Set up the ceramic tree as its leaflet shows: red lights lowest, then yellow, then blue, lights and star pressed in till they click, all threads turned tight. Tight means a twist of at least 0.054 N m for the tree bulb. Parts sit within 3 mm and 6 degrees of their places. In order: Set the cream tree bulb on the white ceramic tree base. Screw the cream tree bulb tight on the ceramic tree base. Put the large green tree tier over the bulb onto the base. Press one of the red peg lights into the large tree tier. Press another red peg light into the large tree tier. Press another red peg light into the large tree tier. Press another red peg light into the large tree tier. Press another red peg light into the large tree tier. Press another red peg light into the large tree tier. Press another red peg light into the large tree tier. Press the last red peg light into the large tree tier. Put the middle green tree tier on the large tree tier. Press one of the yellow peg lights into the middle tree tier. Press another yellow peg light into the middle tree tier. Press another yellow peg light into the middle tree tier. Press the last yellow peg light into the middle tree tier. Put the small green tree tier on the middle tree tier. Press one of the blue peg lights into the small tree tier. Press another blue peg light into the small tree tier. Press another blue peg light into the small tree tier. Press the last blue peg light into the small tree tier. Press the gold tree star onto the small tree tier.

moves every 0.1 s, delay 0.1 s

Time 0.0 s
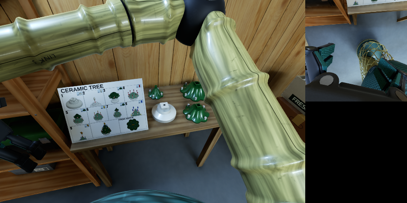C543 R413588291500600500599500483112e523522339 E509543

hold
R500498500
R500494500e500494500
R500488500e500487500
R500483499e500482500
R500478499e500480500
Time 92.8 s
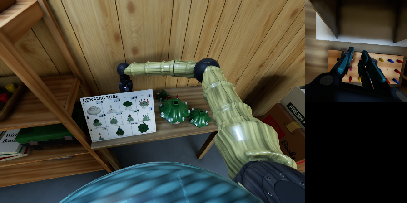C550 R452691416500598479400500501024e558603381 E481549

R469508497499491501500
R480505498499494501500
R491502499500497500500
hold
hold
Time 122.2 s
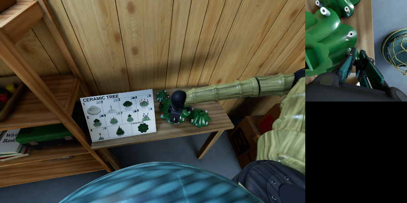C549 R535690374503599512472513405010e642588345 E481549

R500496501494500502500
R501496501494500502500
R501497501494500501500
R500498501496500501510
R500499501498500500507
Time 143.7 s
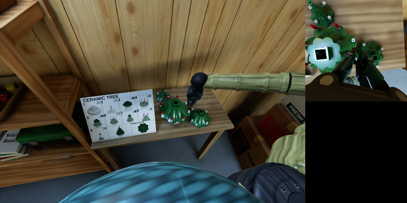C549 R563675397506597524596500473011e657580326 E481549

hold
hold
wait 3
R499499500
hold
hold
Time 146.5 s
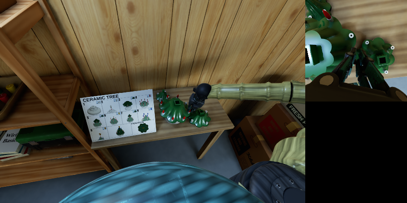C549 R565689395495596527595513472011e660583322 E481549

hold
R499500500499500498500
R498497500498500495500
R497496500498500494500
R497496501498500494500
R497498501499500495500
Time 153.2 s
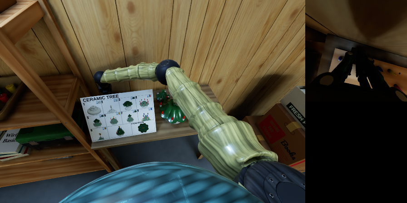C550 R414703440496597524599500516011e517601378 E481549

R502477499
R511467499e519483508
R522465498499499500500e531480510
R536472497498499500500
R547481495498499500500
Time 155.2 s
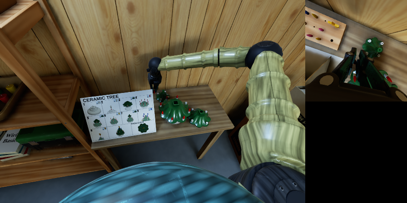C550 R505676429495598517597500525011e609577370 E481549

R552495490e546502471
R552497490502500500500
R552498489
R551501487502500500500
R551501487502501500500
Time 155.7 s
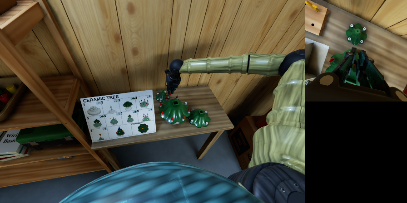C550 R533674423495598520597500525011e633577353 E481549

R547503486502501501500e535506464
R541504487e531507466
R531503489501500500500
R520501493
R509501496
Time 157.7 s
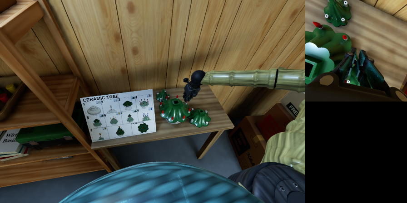C549 R560685415492597522597503524011e651580335 E481549

R502505501498500504500
R502506501498500503500
R501507501499500502500
R500507500
R500508500500500501500
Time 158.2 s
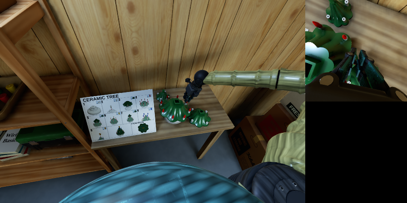C549 R561687416484597518597511523011e652581334 E481549

R500509499
hold
hold
hold
R499501499501500497500
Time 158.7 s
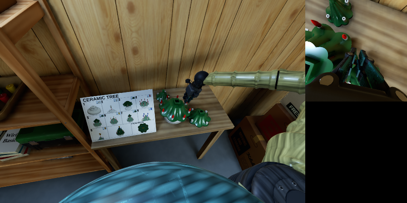C549 R561689416483597518596512523011e652581334 E481549

R499498499502500495500
R498496499503500494500
R497496499503500495500
R498496499503500495500
R498498499502500496510
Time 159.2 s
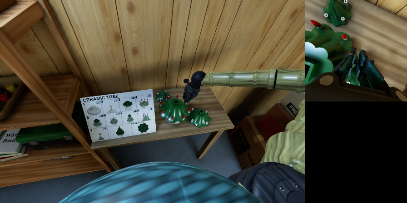C549 R560687415492597522597503524011e651580335 E481549

R499500499501500498507
hold
hold
hold
hold
hold
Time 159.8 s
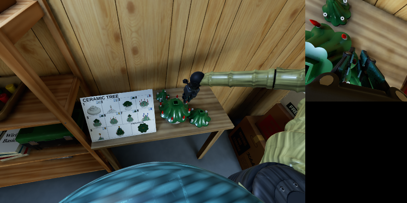C550 R560687415494597524597500524018e650580336 E481549

R500488500
R500476499500500500528e506497492
R502473497500504500500e507497491
R504477495499508500500e506497492
R506487494498512500500e505498494
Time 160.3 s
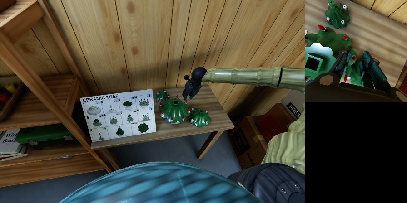C549 R561678414495597524598500519043e652579333 E481549

R507497493497516501500
R508501493497518501500
R509502492497518501500
R509502491497518501500
R509501491497518501500
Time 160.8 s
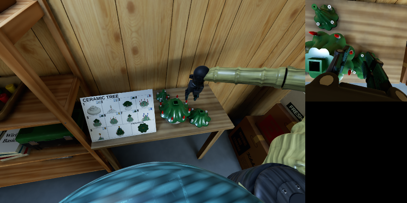C550 R565677410500598520599503488046e654579330 E481549

R509501491497518501500
R509502492497518501500
R509502492497518500500
R509502491497517500500
R509502491497517501500
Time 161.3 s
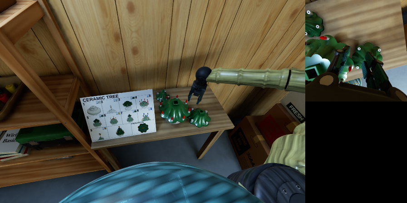C550 R571678406504599514589503455046e656579328 E481549

R509501491497518501500
R509501492497518501500
R509502492497518501500
R509502491497518500500
R509502491498518500500
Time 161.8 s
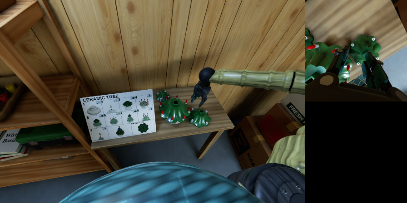C550 R576679401505600507569501427046e658579324 E481549

R508502492498517502500
R509502491498518502500
R509502491499518502500
R508502492499517502500
R508503492499517503500
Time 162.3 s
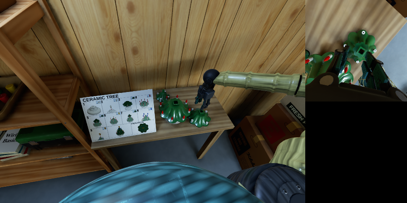C550 R581680396504600502540500409046e661580320 E481549

R507503493499515502500
R506502494499511501500
R504501496499508501500
hold
hold
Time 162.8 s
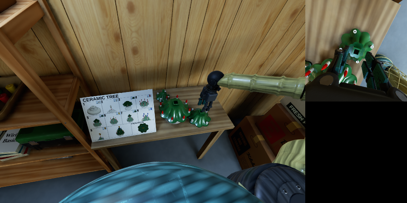C550 R584682393500600500519500402046e664581315 E481549

R499499500500500500500
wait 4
R499499499
hold
hold
hold
R500509499
R500519499500501500500
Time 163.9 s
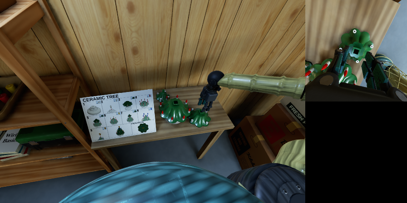C550 R584682393500600500519500402046e664581315 E481549

R500523500
R500523499e496506505
R499519499
R499515499
R499508500
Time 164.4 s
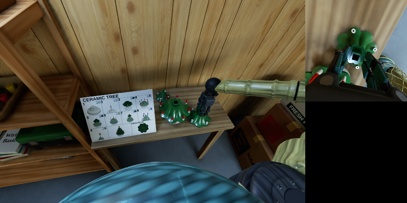C550 R584694393500600500518499402046e662583318 E481549

hold
hold
R500499500501500500460
R499499500500500500460
R499499499500500500460
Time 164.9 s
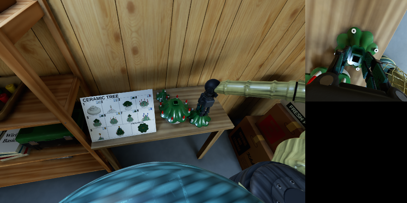C550 R585695393500600500518500402036e662583319 E481549

R499499499500500500470
hold
hold
hold
R500499500
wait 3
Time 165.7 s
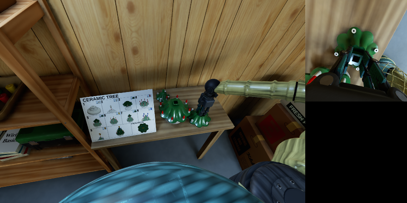C550 R585695393500600500518500402030e662583319 E481549

R508493498
R516485497
R517473497
R511462498
R501454500
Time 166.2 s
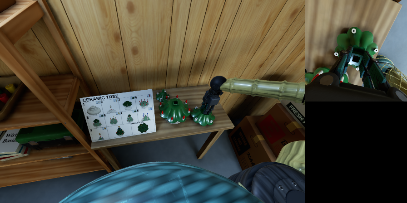C550 R590687392500600500518500402030e665582312 E481549

R491450501
R481450502500501500500
R472455503
R461465505500501499500
R453476506500502499500
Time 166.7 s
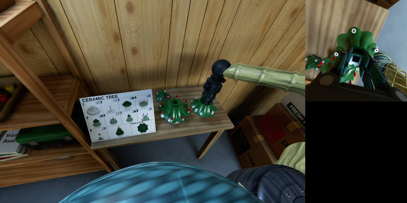C550 R582663393500600500517500401030e665580309 E481549

R449484507
R448488506500501500500e478496537
R448492506500502500500e475497537
R449497506500502501500
R455498508
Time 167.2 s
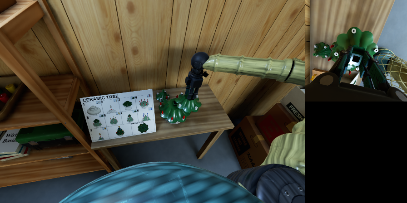C549 R555656397501600500513500401030e655576330 E481549

R462499506500501501500
R471499503
R480498502500501500500
R490498500
hold
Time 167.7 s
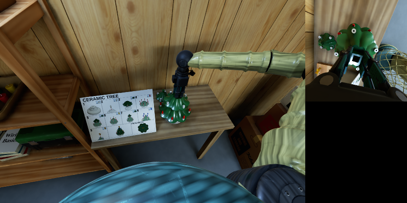C550 R539656400500600500512500401030e643573344 E481549

R500499500
hold
hold
R499501499
R499503499501500500500
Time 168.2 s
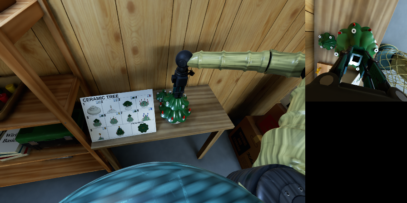C550 R538656400500600500512500401030e642573345 E481549

R500504500
R500504500
R499504500
R499504499
R500504499
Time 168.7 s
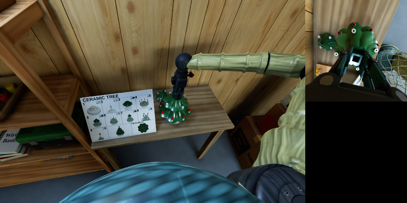C550 R538659400500600500512500401030e641574345 E481549

R500504499
R499504500
R499504500
R499504499
R499504499
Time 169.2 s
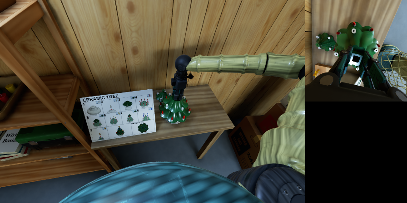C550 R538662400500600500512500401030e641574345 E481549

hold
hold
R499499500
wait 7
R499499499500500500516
hold
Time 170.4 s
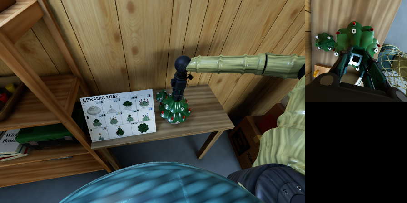C550 R538663400500600500512500401030e641575346 E481549

hold
R500500500
hold
hold
R499498499
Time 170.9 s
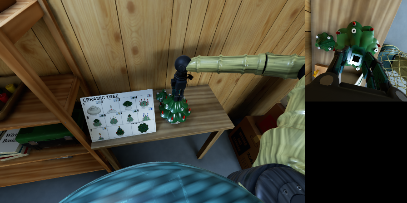C550 R538663400500600500512500401046e641575346 E481549

R500489499
R499480500500499500478
R492477504500494500500
R484480509500488500500
R476489513500484500500
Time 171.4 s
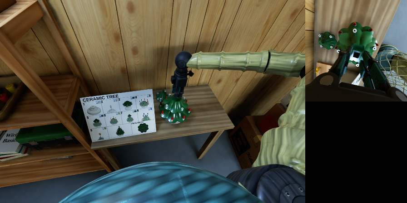C549 R537656401500600500515500401023e640572346 E481549

R470497517500483500500
R468503519500483499500
R467507519500483500500e468502525
R465509519501482500500e469504523
R466510518501482500500e468505522
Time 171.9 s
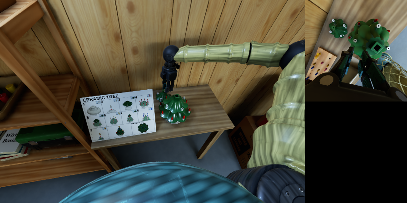C550 R522655410500600500546500411024e626570358 E481549

R466510518501483500500
R466512518500483501500
R466513518500482501500
R466513518501482500500
R466515516501483500500
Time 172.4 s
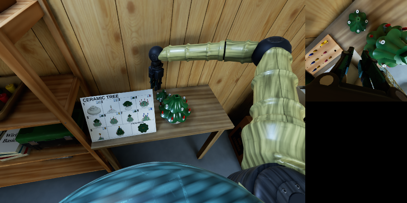C550 R503661421500600499573500431024e607573370 E481549

R466516513501483500500
R467519509501483501500
R468522505501483501500
R470523502501482500500
R470524499501482500500
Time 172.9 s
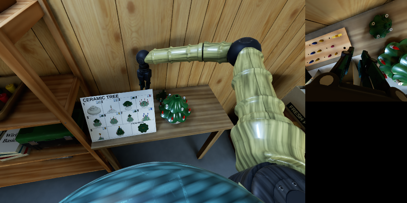C550 R485671427500600500591500459024e588578378 E481549

R469525497501483501500e474519506
R470525496501483501500
R471526495500483500500
R471526495500483500500
R472523496501484500500
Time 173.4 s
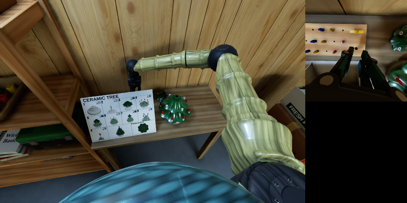C550 R468686426500600500600500491024e572587382 E481549

R476521495501486500500
R482515496501489501500
R488510498500493501500
R494505499
hold
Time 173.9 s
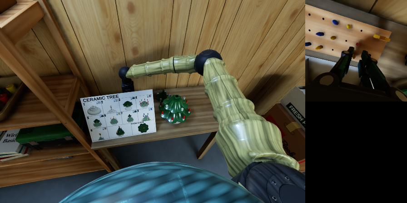C550 R457696425500600500599500515024e560593383 E481549

R500499500501500500500
hold
hold
R500509499
R500518499
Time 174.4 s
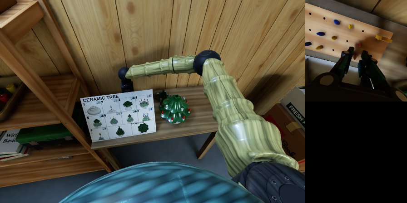C550 R457696425500600500599500515024e560593383 E481549

R500521499
R500516500
R501509500
hold
hold
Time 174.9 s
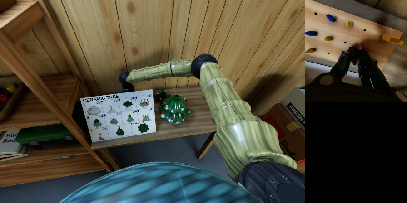C550 R457705424500600500599500515024e558597382 E481549

R500500500500500500476
hold
hold
hold
hold
